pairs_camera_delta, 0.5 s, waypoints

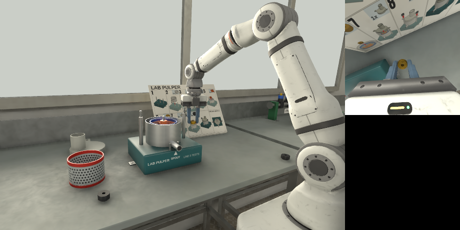R 96 27 927, -1 98 21, 99 -2 15, 27. Camera 332, 2 -98 -21

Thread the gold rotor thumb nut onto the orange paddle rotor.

position x=-84 y=-52 z=-96 rotation rx=+0.2 ry=-20.1 rz=-3.9 grip=-8
